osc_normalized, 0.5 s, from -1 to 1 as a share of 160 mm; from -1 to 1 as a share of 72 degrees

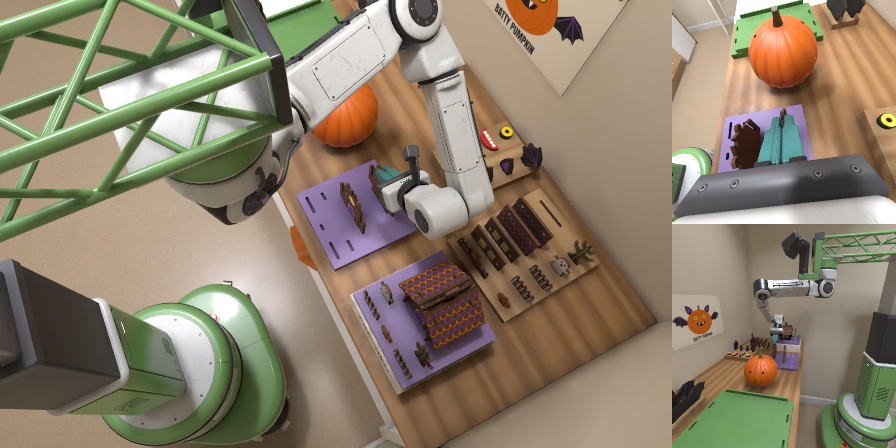R 632 60 144, -1 76 -64, 100 2 0, 5. Base. Camera 331 -334 1076, 16 33 -93, 90 -43 0

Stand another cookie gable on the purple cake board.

[0.001, -0.001, -0.024, 0.000, 0.000, 0.000, 1.00, 0.000, 0.000, 0.000]
